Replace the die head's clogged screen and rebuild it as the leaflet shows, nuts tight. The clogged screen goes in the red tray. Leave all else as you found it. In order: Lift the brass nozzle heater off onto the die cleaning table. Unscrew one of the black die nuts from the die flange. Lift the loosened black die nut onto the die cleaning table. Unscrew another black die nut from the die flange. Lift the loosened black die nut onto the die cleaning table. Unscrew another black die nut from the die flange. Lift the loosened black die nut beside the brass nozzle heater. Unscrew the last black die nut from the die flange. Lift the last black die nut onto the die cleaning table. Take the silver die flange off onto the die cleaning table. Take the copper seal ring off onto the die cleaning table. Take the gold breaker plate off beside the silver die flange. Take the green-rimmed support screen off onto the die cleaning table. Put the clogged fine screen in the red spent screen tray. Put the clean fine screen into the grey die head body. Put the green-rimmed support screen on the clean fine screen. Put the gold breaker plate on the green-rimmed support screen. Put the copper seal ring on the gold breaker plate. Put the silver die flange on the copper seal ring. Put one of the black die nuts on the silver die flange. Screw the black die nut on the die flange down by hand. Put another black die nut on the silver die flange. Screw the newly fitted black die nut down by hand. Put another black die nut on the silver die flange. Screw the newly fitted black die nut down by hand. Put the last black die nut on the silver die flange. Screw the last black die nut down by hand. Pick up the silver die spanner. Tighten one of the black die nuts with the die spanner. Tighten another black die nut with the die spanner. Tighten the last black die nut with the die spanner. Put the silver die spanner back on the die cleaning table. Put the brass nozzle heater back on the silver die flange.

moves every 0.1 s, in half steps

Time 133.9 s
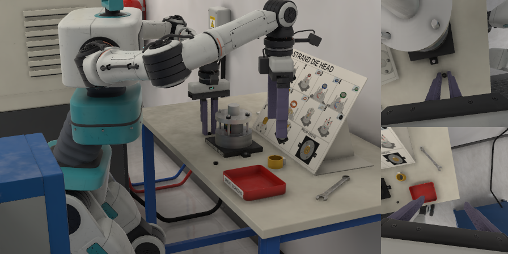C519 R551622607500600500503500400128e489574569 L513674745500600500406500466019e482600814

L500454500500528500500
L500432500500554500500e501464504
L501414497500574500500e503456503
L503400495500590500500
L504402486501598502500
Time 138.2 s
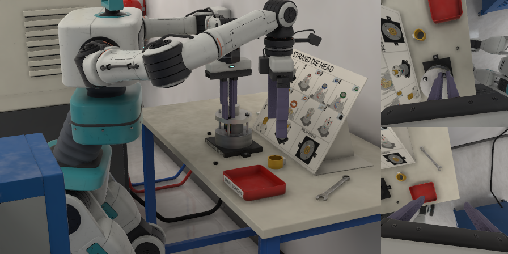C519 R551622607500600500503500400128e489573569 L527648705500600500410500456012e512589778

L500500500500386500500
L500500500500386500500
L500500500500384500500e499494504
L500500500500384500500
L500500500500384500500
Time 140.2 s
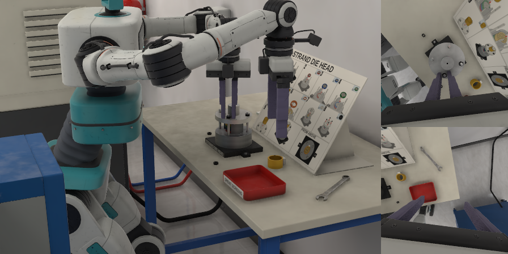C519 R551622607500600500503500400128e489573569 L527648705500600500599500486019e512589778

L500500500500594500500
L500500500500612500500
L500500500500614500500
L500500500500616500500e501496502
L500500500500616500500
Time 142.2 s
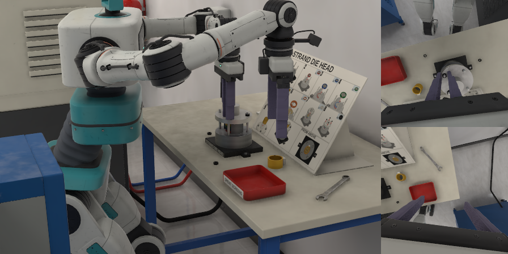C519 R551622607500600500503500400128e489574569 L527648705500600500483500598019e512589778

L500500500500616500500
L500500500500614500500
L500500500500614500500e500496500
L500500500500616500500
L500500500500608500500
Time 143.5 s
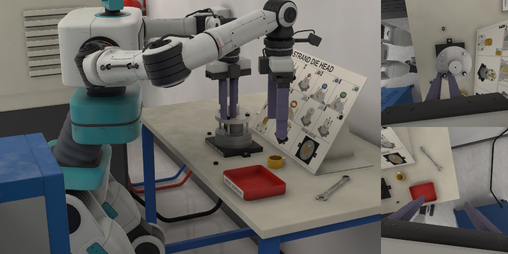C519 R551622607500600500503500400128e489573569 L527648705500600500590500544014e512590778

hold
hold
L500500500498492501500
L500500500498450501500
L500500500500406500500e500496500
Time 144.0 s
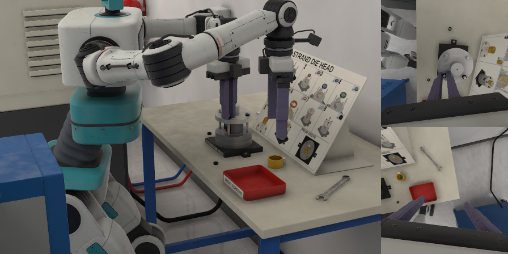C519 R551622607500600500503500400128e489573569 L527648705500600499575500566014e511590778

L500498500501388502500
L500498500500386500500
L500498500500386500500e500498500
L500498500500384500500
L500498500500384500500
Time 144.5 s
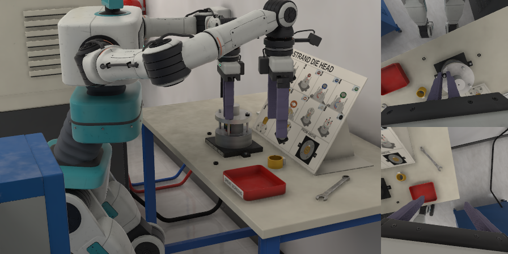C519 R551622607500600500503500400128e489573569 L527648705500600500475500597014e511590778

L500498500500384500500e501494497
L500498500500384500500
L500498500500384500500
L500498500500386500500
L500498500500386500500e501492502
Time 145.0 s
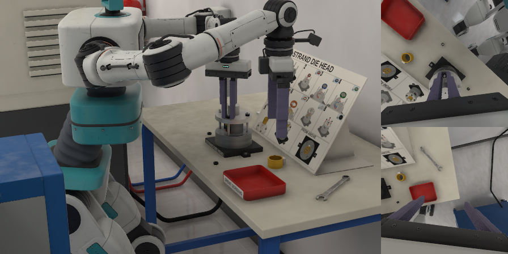C519 R551622607500600500503500400128e489573569 L527648705501600500402501522014e512590778

L500498500500384500500
L500498500500384500500
L500498500500384500500
L500498500500384500500
L500498500500384500500
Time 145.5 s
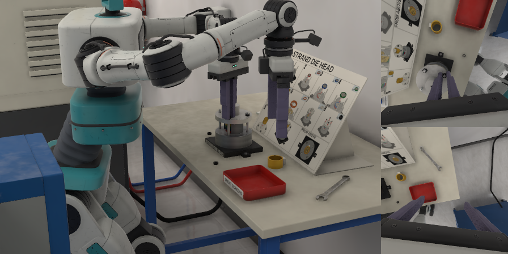C519 R551622607500600500503500400128e489574569 L527648705500600501437501422014e512589778

L500498500500384500500e501492502
L498498501500386500500
L498498501500386500500
L498498501500384500500
L498498501498384501500
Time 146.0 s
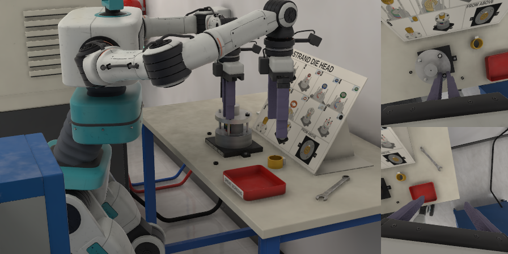C519 R551622607500600500503500400128e489573569 L527648705500600501542501409014e512589778

L500498500498384501500e499496504
L500498500500384500500
L500498500500386500500
L500498500500394500500
L500498500500434500500e502496499
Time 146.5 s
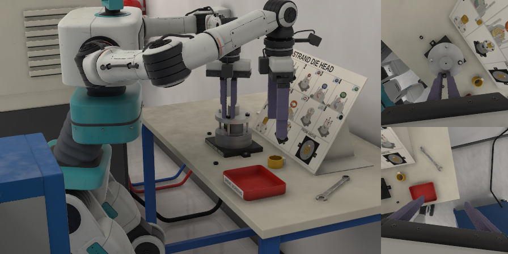C519 R551622607500600500503500400128e489573569 L527647705500600500599500489014e512588778

L500498500500476500500
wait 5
L497498499
hold
hold
L497498499500500500510
L497498499500500500505
hold
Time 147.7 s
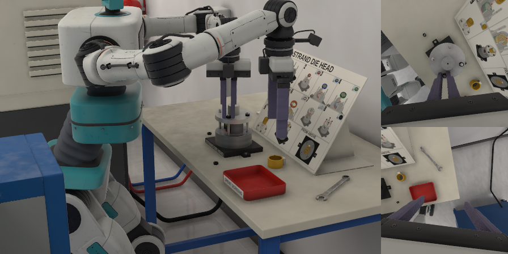C519 R551622607500600500503500400128e489573569 L527647705500600500600500493014e512588778

hold
L500498500
hold
L501500502500526500500
L500500500500574500500
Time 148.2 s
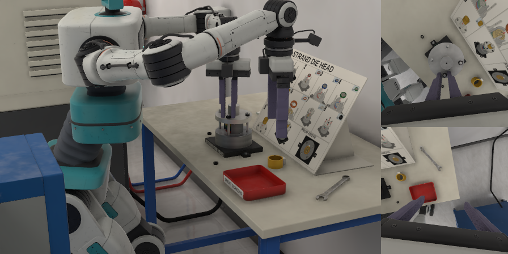C519 R551622607500600500503500400128e489573569 L527647705500600500597500477019e512588778

L500500500500606500500
L500500500500614500500e502498499
L500500500500616500500
L500500500500616500500
L500500500500616500500
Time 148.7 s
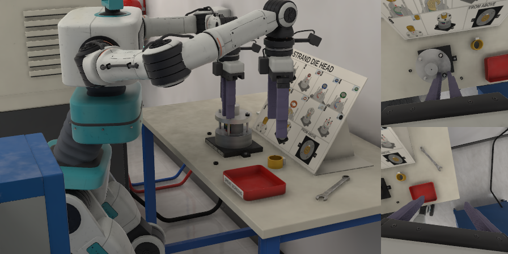C519 R551622607500600500503500400128e489573569 L527647705500600500524500403019e512589778

L500500500500616500500e502496499
L500500500502616499500
L501500502502614499500
L500500500500614500500
L500500500500616500500
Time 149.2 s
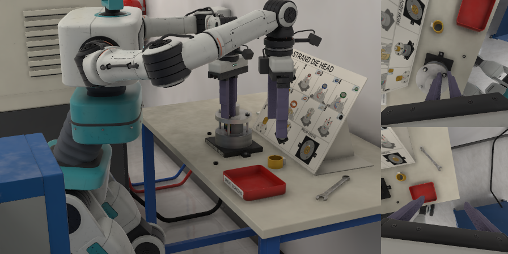C519 R551622607500600500503500400128e489573569 L527647705500600500424500435019e512589778

L500500500500616500500e500498500
L500500500500616500500
L500500500500616500500
L500502500500616500500
L500500500500614500500e500498500
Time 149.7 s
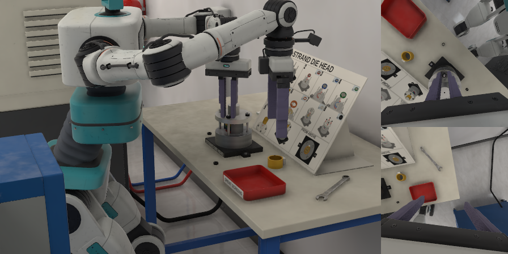C519 R551622607500600500503500400128e489573569 L527647705500600500408500539019e512590778

L500500500500614500500
L500500500499616498500
L500500500500616500500
L500500500500616500500
L499500498500616500500e501496497
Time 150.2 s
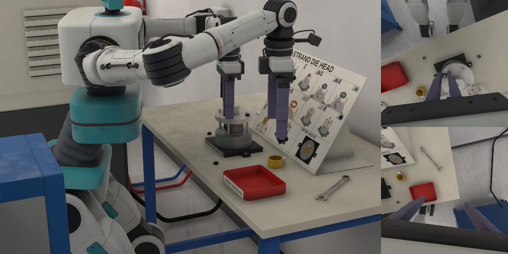C519 R551622607500600500503500400128e489573569 L527647705500600500494500600019e512590778

L500500500500614500500
L500498500500614500500
L500500500500616500500
L500502500500616500500e500498500
L500500500500588500500
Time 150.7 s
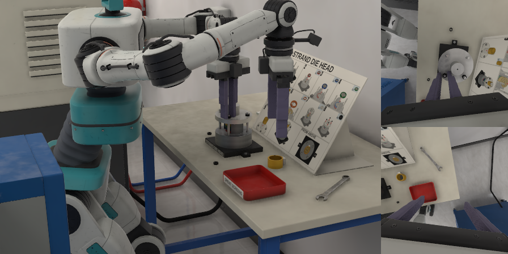C519 R551622607500600500503500400128e489574569 L527647705500600500585500553019e512590778

L500498500500542500500
L500500500
hold
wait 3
L500502500
hold
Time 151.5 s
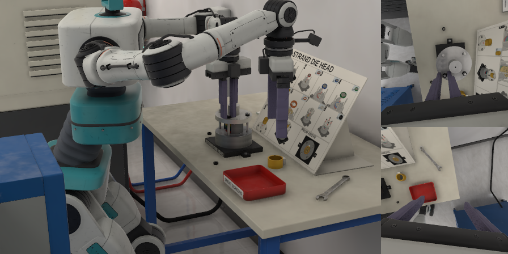C519 R551622607500600500503500400128e489573569 L527647705500600500590500544019e512590778

hold
hold
L500500500500500500481
hold
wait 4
L498500501498474501500
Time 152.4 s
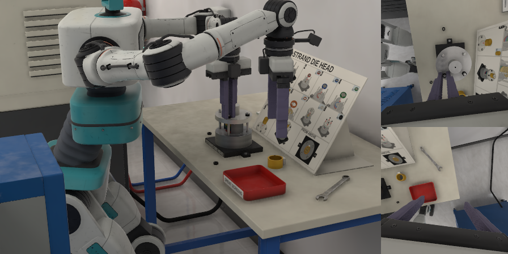C519 R551622607500600500503500400128e489573569 L527647705500600500590500544012e512590778

L500500500498428501500
L500500500500396500500
L500500500500386500500e500494500
L500500500500384500500
L500500500500384500500
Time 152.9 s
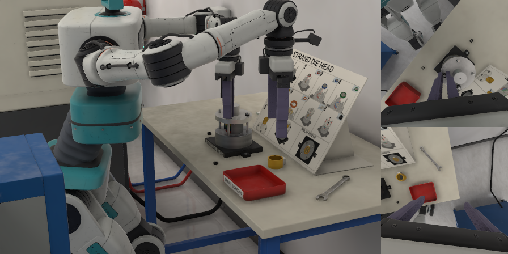C519 R551622607500600500503500400128e489573569 L527647705500600499519501598012e511590778

L500500500500384500500
L500500500500384500500e501496497
L500500500500386500500
L500500500500386500500
L500500500500384500500
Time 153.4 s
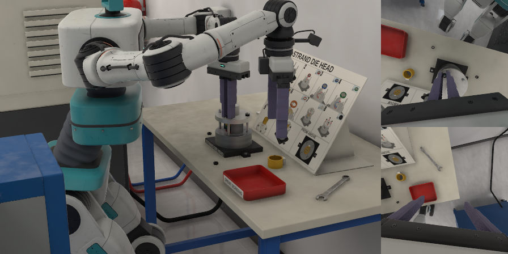C519 R551622607500600500503500400128e489574569 L527647705501600500421501562012e512590778

L500500500500384500500e500498500
L501500502500384500500
L499500503500384500500
L499500503500384500500e501494502
L498500501500386500500
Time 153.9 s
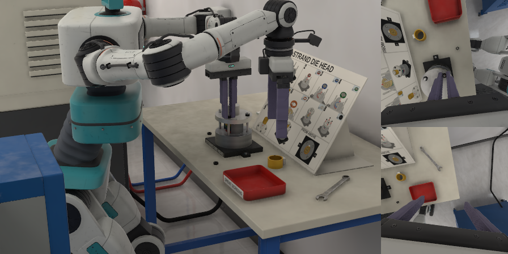C519 R551622607500600500503500400128e489573569 L527647705501600500410501457012e512589778

L498500501500384500500
L498500501498384501500
L498500501499386503500
L498500501501386502500e502492499
L498500501500384500500
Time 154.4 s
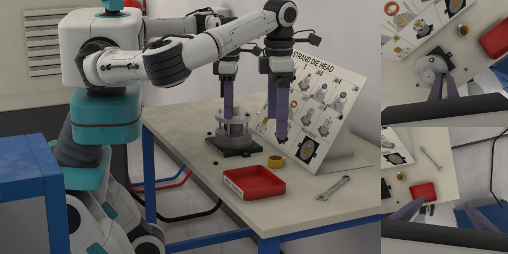C519 R551622607500600500503500400128e489573569 L527647705500600500498500400012e512589778

L498500501500384500500
L498500501500384500500
L498500501500384500500
L498500501498386501500e501496502
L498500501498386501500
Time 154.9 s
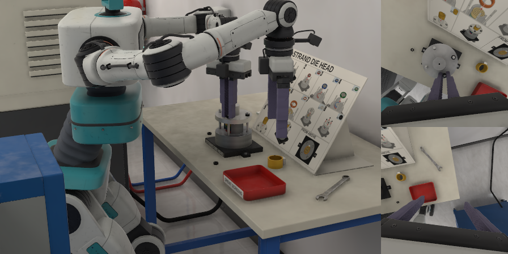C519 R551622607500600500503500400128e489573569 L527647705500600500589500454012e512588778

L498500501500410500500
L498500501501458502500
L498500501501490502500
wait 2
L498500501500500500510
L498500501500500500507
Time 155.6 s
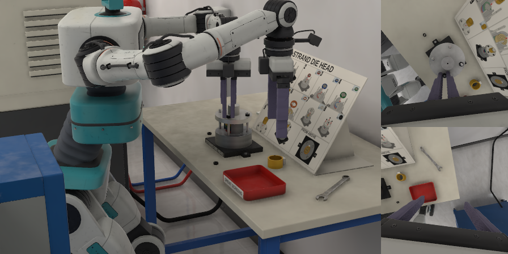C519 R551622607500600500503500400128e489573569 L527647705500600500600500493012e512588778

hold
hold
hold
hold
L502500499500528500500
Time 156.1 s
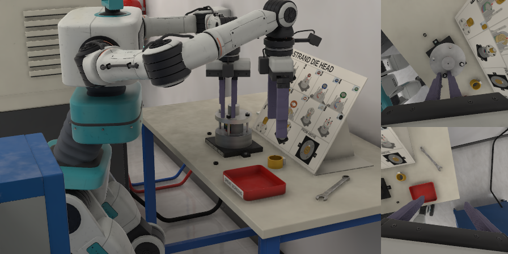C519 R551622607500600500503500400128e489573569 L527647705500600500600500493019e512588778

L502500499500574500500
L500500500500606500500e502498499
L500500500500614500500
L500498500500616500500
L500500500500616500500
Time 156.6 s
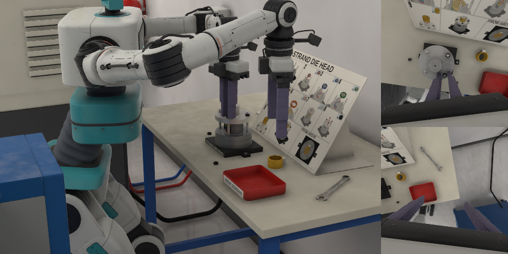C519 R551622607500600500503500400128e489573569 L527647705500600500554500416019e512589778

L500500500500616500500e502496499
L500500500500616500500
L500500500500614500500
L500500500500614500500
L500500500500616500500
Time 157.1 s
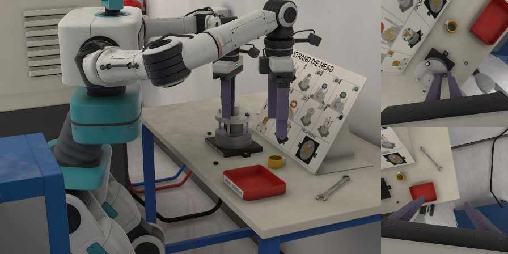C519 R551622607500600500503500400128e489573569 L527647705500600500450500414019e512589778

L500500500500616500500
L500500500500616500500e500498500
L500500500500616500500
L500500500499616498500
L500500500499614498500
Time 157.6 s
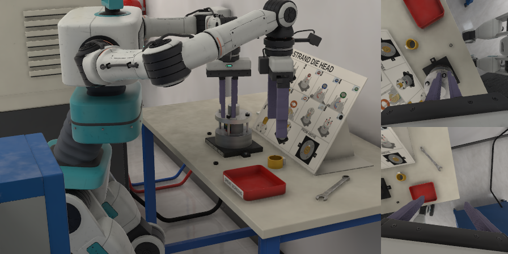C519 R551622607500600500503500400128e489573569 L527647705500600500400500507019e512590778

L500500500500614500500e500498500
L500500500500616500500
L502500499500616500500
L500500500500616500500
L500500500500616500500e499496504
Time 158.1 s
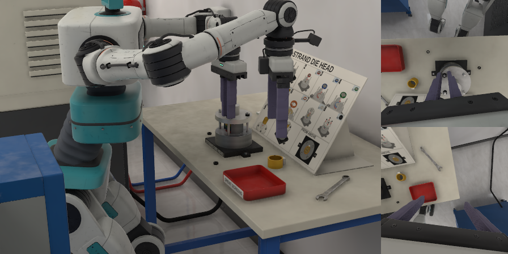C519 R551622607500600500503500400128e489573569 L527647705500600500462500592019e512590778

L500500500499616498500
L500500500499614498500
L500500500500614500500
L500500500500616500500
L500500500500616500500e500496500
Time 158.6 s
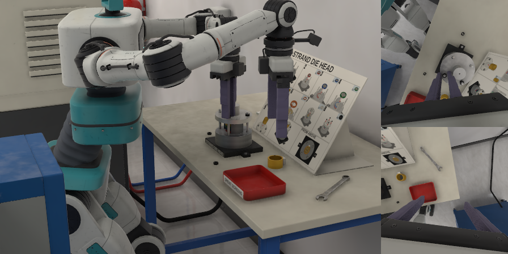C519 R551622607500600500503500400128e489574569 L527647705500600499565500576019e512591778

L500500500500588500500
L500500500500542500500
hold
hold
L500500500500500500481
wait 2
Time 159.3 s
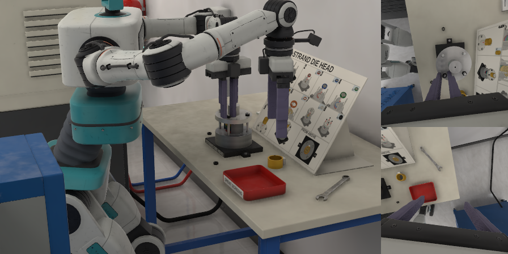C519 R551622607500600500503500400128e489573569 L527647705500600500590500543019e512590778

hold
hold
hold
L500500500500490500500
L500500500500450500500
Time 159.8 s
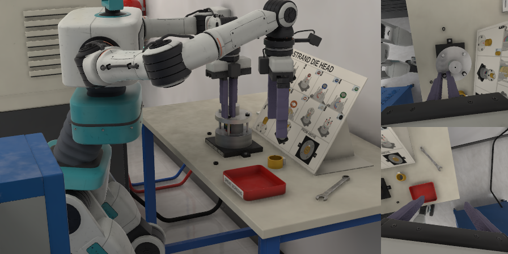C519 R551622607500600500503500400128e489573569 L527647705500600500589500546014e512590778

L500500500500408500500
L500500500500388500500
L500500500500384500500e500496500
L500500500500384500500
L500500500500386500500
